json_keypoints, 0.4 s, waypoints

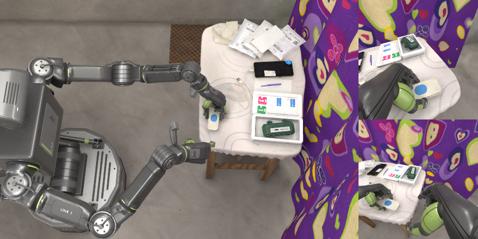R 650 -15 135, 6 55 -83, 99 -10 1, 45, tips 15 6 124, 15 87 125, 6 44 74, -10 41 66, -21 39 60. L 703 135 18, -4 -47 -88, -100 8 0, 25, tips 15 -19 124, 15 -74 125, 6 -43 73, -10 -40 65, -21 -39 59. Camera 640 -531 1610, -5 38 -92, 100 4 -3
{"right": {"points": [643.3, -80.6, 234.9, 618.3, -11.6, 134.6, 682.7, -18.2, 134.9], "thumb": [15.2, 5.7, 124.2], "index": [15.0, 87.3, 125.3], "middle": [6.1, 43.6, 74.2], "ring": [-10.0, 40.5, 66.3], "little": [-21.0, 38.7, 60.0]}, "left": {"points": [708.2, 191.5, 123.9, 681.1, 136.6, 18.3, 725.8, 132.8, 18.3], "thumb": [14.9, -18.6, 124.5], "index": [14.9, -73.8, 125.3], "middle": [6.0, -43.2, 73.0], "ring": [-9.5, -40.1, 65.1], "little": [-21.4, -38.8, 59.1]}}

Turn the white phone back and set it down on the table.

{"right": {"points": [643.3, -80.6, 234.9, 618.3, -11.7, 134.6, 682.6, -18.2, 134.9], "thumb": [15.3, 5.6, 124.3], "index": [15.3, 87.5, 125.4], "middle": [6.1, 43.6, 74.1], "ring": [-10.1, 40.6, 65.8], "little": [-20.7, 38.6, 60.0]}, "left": {"points": [709.9, 193.2, 134.4, 690.6, 137.6, 28.8, 719.6, 135.2, 28.8], "thumb": [17.0, -40.7, 119.3], "index": [18.3, -51.4, 119.7], "middle": [6.0, -43.3, 68.6], "ring": [-9.5, -40.1, 60.4], "little": [-20.3, -39.8, 54.8]}}
